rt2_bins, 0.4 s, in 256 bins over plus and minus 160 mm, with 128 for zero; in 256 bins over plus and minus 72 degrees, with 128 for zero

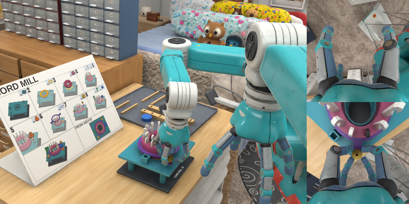R 377 -167 836, 4 -18 -98, -87 48 -12, 31, tips 0 -22 124, 20 0 122, 0 22 122, -23 0 123. L 304 160 1045, 0 0 -100, 0 -100 0, 126, tips 0 73 123, 73 0 123, 0 -73 123, -73 0 123. Base. Camera 520 581 1380, -10 -89 -44, -99 9 5

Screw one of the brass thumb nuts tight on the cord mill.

0 128 128 129 131 143 213 187 128 128 128 129 128 128 128 127 129 129 128 128 128 128 128 128 128 128 0 128 128 128 128 128 128 128 128 128 128 128 128 128 128 128
